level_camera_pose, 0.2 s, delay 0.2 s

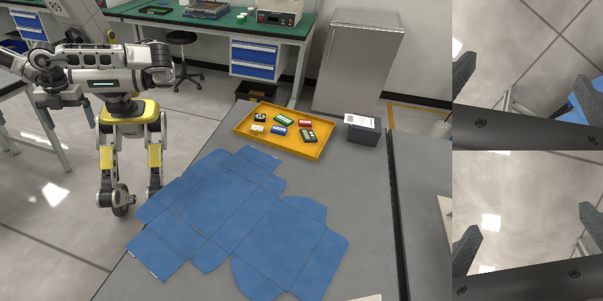R -785 508 758, 0 100 0, 100 0 7, 110. L -462 478 701, 0 100 0, 100 0 7, 110. Base. Camera 702, 0 64 77, 100 -1 0
R304627439500600500600500507110 L385620425500600500600500507110 B500500500

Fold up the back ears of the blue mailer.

B558505600
